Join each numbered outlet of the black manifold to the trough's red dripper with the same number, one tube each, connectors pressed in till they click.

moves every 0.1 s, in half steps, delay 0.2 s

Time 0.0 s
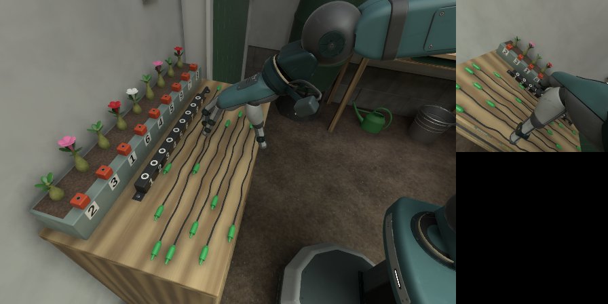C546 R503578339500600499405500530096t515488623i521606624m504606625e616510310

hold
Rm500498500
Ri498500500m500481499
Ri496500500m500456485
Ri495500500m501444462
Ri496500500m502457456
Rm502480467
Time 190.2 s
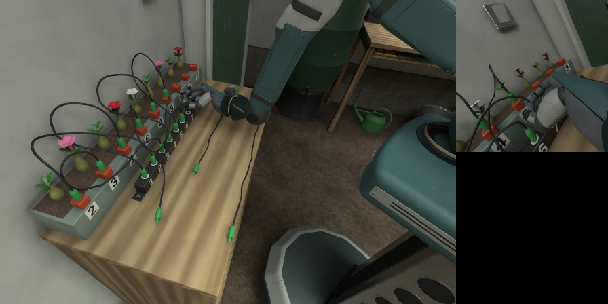C546 R466602402405526483480490597000t518538606i519552608m507545562e548510371

hold
hold
hold
R504502501492502508500
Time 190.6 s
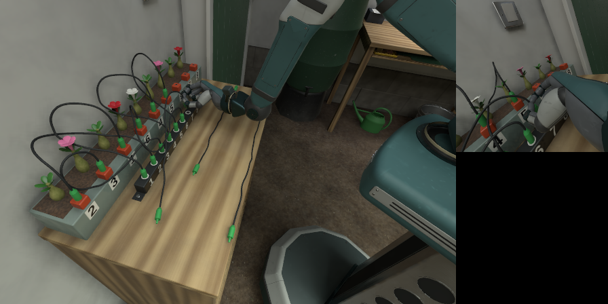C546 R466601403407532483478487597000t518538606i519552608m507545562e549508370

R510506506483504516500
R510512508479506522500
R508514508480506521500
R505512505489504513500
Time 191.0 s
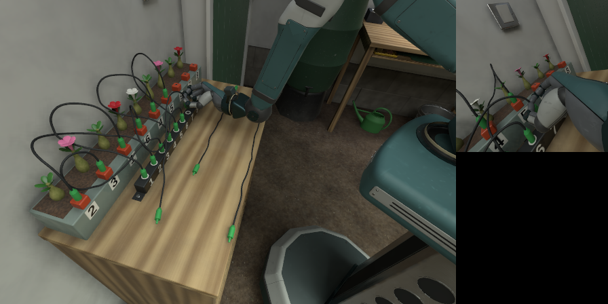C546 R467602403404524483481493598000t518538606i519552608m507545562e547512372

R502508501495502505500
R502506500
R502508500500500500500
R500510502
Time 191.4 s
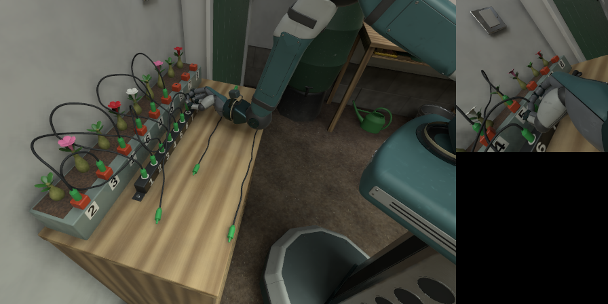C546 R468604404402514483483499599000t518538606i519552608m507545562e546515373

R500510502
R500510500
R500512500t501508496i502492495
Rt501510495i502490494
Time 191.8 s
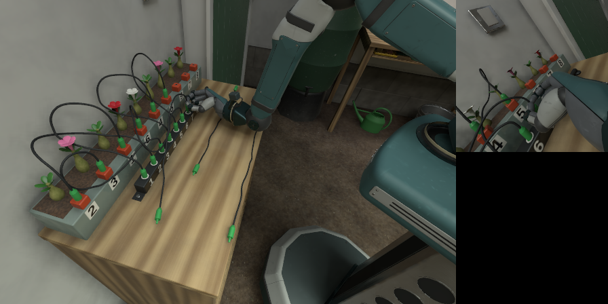C546 R468605404402514484483498599000t518538606i519552608m507545562e546517373

Rt501511494i502489493
Rt502513493i503488492
Rt502514492i503487491
R500508500i503486491
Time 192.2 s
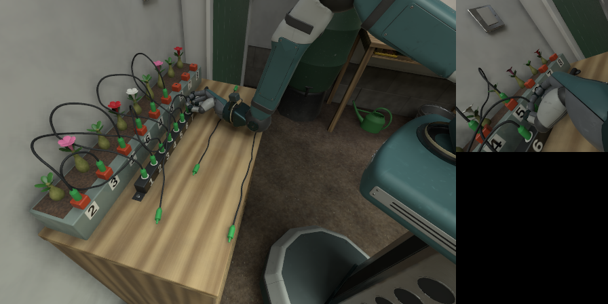C546 R468606404402514484483498599000t518538606i519551608m507545562e545517373

R502512500
R502518500
R500522500
R500526500
Ri503487491
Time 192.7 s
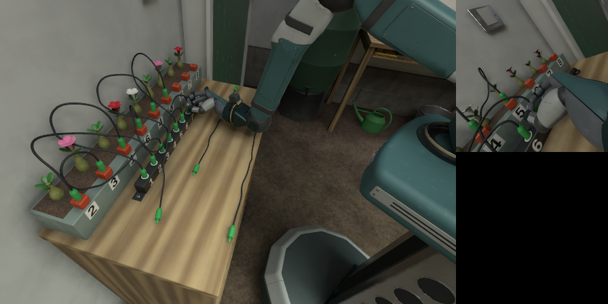C546 R468606404402514484483498599000t518538606i519551608m507545562e545518373

hold
hold
R500508500t501513493i502489492m500500501
R498502500500500500500t501506496i501498496m499499505
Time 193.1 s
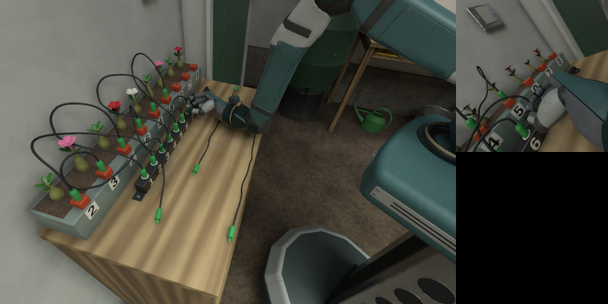C546 R468607404402514484483498599000t518538606i519551608m507545562e545519374

R498500500t500497500i499507499m499499506
Rt499494501i498511500m499499510
Rt499493502i498511501
R502498500t499494501i499507501m500500505
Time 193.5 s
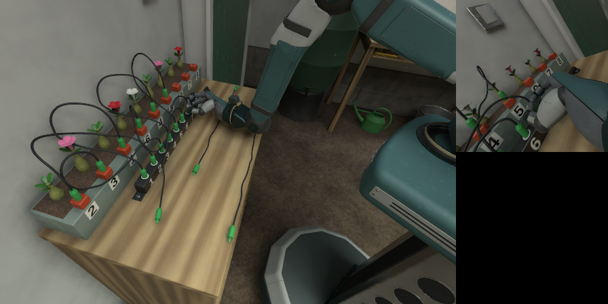C546 R468607404402514484483498599000t518537605i519554607m506544567e545518373

R519488502500502500500t500498500i500502500m500500502
R542476502502504500500i500499500m500500501
R569470497504506493500t500501500
R585470485510504481500
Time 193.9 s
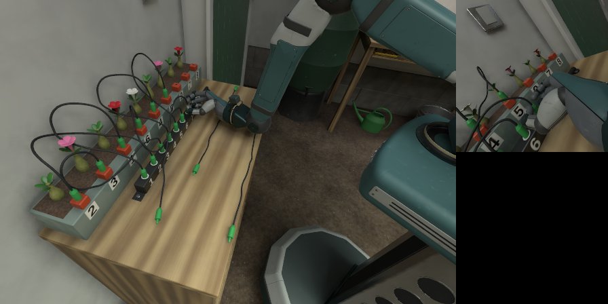C546 R470606404402514485484498599007t517531607i518563608m506543573e547516374

R571478452519494467500
R544490419524482455500
R505498396527470450500
R476500384529462452500
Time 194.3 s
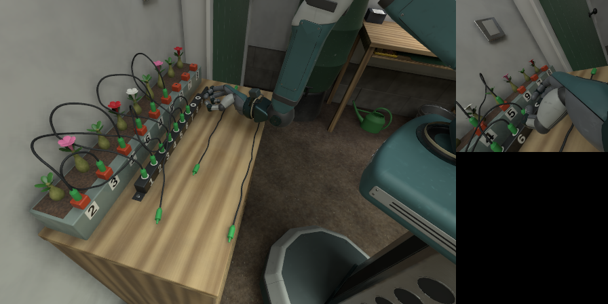C546 R485601399406532486482491598006t517532607i518562608m506543574e553501370

R461500382530458454500
R457500383530454456500
R457502381531452457500
R455504381529452460500
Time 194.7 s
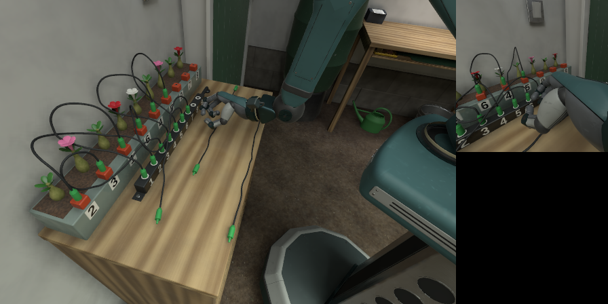C546 R482603376428565474453482586006t517532607i518562608m506543574e557490356

R456508385530450464500
R454508388531448466500
R454510388531448466500
R454512386529446468500
